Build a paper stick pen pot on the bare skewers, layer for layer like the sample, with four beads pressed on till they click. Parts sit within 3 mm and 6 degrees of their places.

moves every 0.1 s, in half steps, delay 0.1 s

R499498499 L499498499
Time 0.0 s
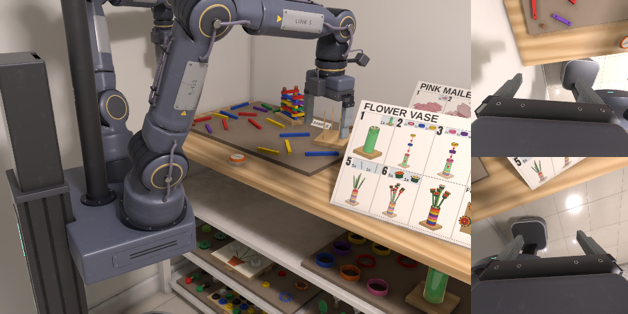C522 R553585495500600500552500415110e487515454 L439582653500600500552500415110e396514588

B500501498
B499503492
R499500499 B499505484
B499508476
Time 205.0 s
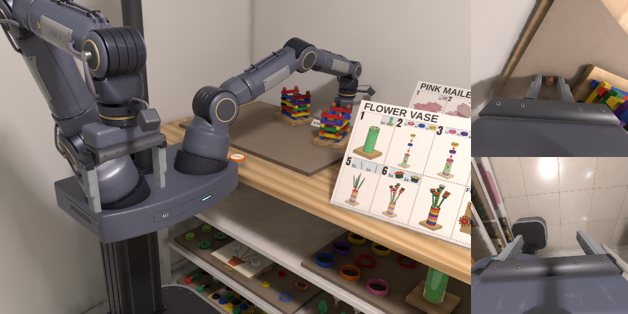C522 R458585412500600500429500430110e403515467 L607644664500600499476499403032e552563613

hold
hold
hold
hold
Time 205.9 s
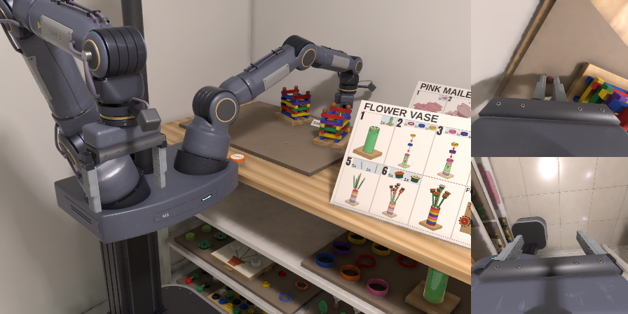C522 R458585412500600500429500430110e403515467 L607638663500600500476500403014e551560613

L488398475
L483406458
L475418437
L470432423
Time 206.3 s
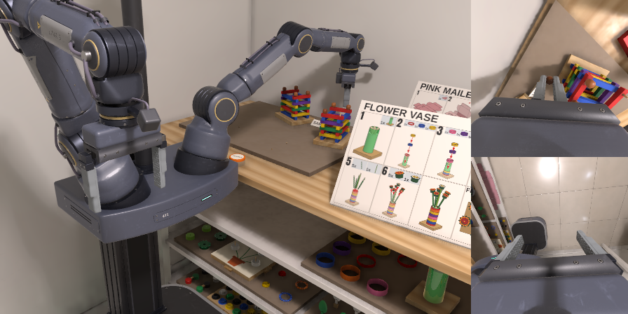C522 R458585412500600500429500430110e403515467 L605615657501600500476500403014e544543605

L465450413
L462464404
L461480400
L464494403
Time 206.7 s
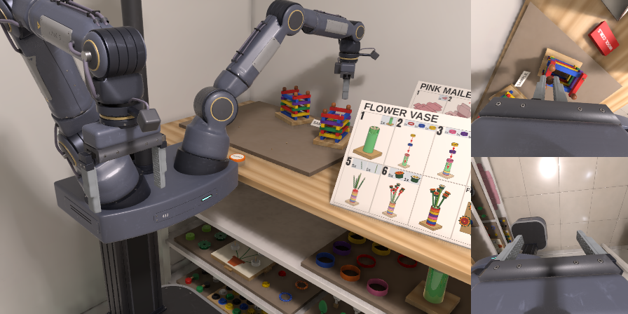C522 R458585412500600500429500430110e403515467 L599606640501600500476500403014e536530596

L467514414
L474526435
L486522463
hold
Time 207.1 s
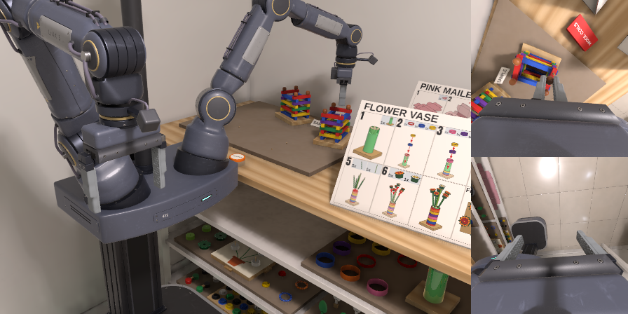C522 R458585412500600500429500430110e403515467 L592609622500600500476500403014e526521590

L497498500
hold
L496500501
L497508503
L496516504501500501500
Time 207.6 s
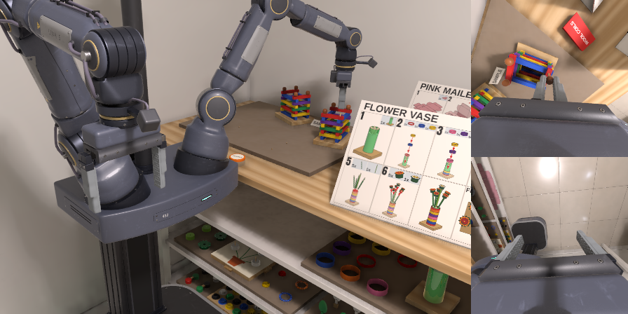C522 R458585412500600500429500430110e403515467 L592609621500600499476500403014e526521590

L496520504
L497520503
L497516500
L497514500
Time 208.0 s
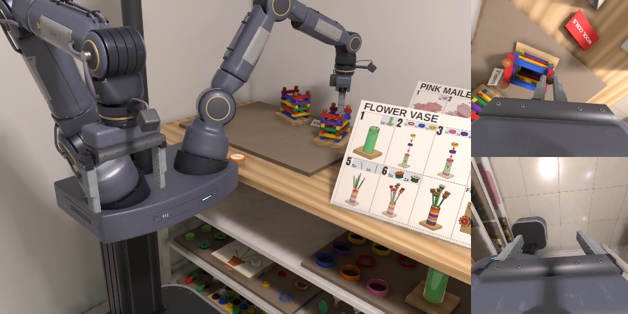C522 R458585412500600500429500430110e403515467 L592614622500600500476500403014e528523591

L499514501
L497518503
L497522500
L497528500
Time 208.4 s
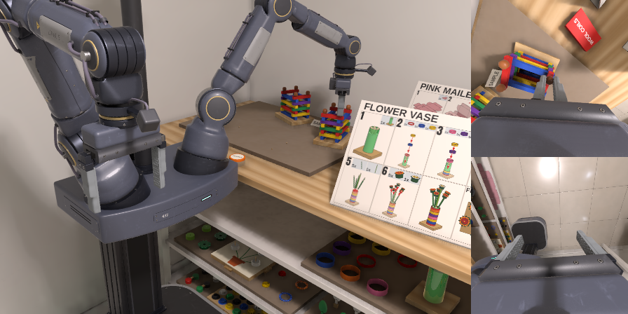C522 R458585412500600500429500430110e403515467 L592616622500600500476500403014e529523591

hold
hold
hold
L497512500
L497506500
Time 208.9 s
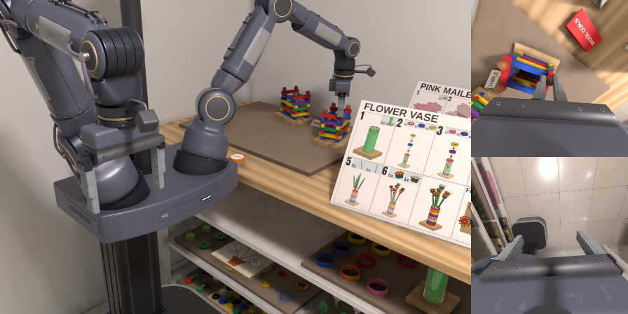C522 R458585412500600500429500430110e403515467 L592617622501600500476501403014e529523591

L497498500
L497492500500500500500
hold
hold
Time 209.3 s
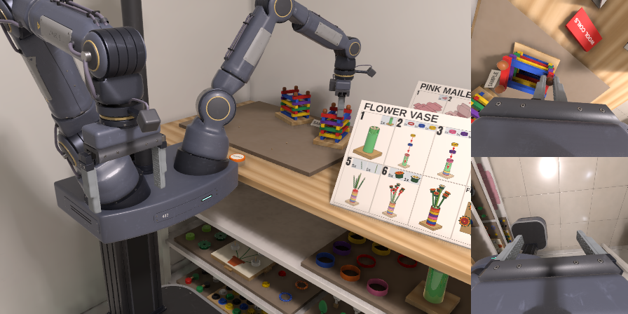C522 R458585412500600500429500430110e403515467 L592616622500600500476500403014e529523591

hold
hold
L497498503500500500518
L497500503
L499502501
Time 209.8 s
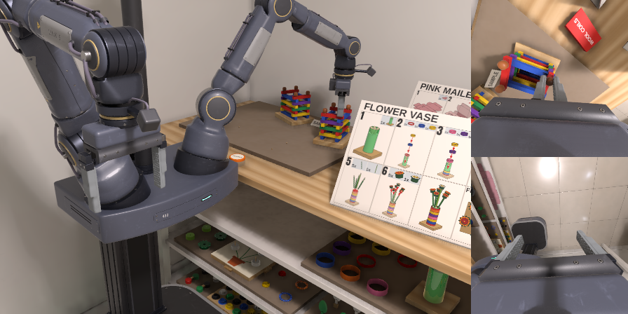C522 R458585412500600500429500430110e403515467 L592616622500600500476500403014e529523591

L497500500
hold
hold
hold
hold
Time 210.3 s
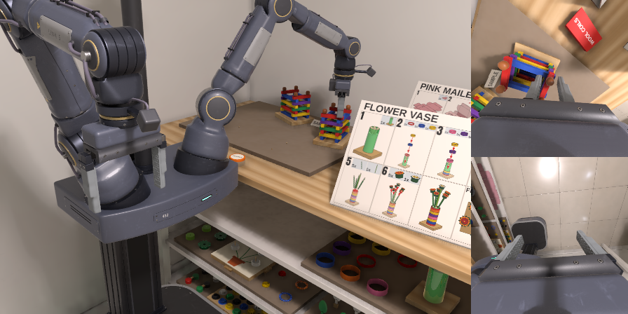C522 R458585412500600500429500430110e403515467 L592616622500600500476500403032e529523591

L489472500500500500523
L476446499
L455428498
L439428496
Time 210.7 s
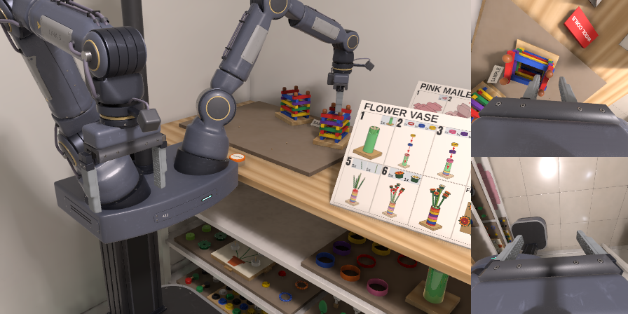C522 R458585412500600500429500430110e403515467 L588608621500600500476500403053e522519590

L428426496
L422432494
L418438495
L418446495
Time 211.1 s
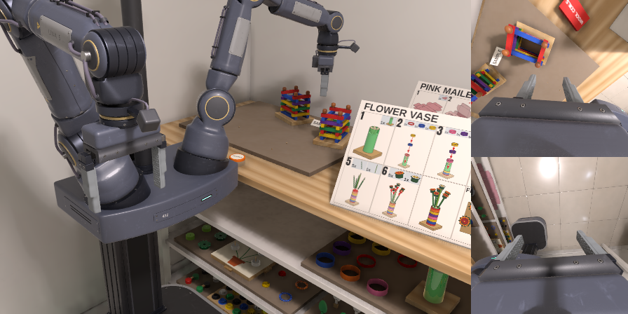C522 R458585412500600500429500430110e403515467 L574595620500600500476500403055e508514589

L426464495
L439486496
L463498498
hold
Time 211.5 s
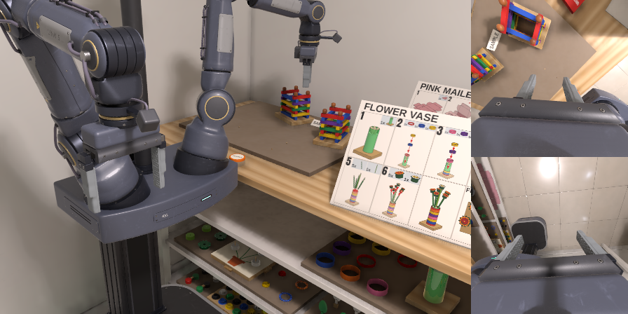C522 R458585412500600500429500430110e403515467 L559589619500600500476500403055e491510588

hold
hold
L499498501
hold
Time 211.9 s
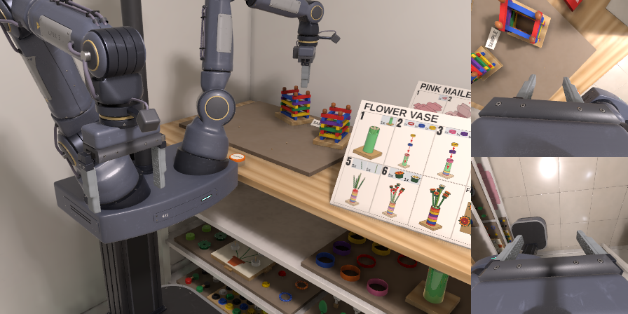C522 R458585412500600500429500430110e403515467 L560589619500600500476500403055e491510588

hold
hold
hold
hold
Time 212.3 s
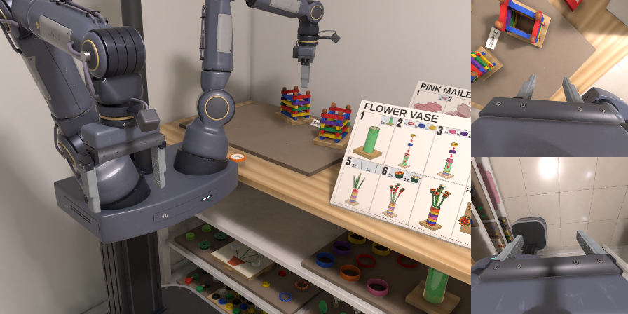C522 R458585412500600500429500430110e403515467 L560589619500600500476500403055e491510588

hold
hold
hold
hold
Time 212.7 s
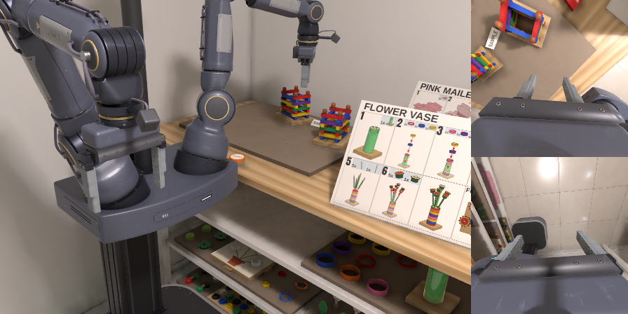C522 R458585412500600500429500430110e403515467 L560589619500600500476500403055e491510588

done
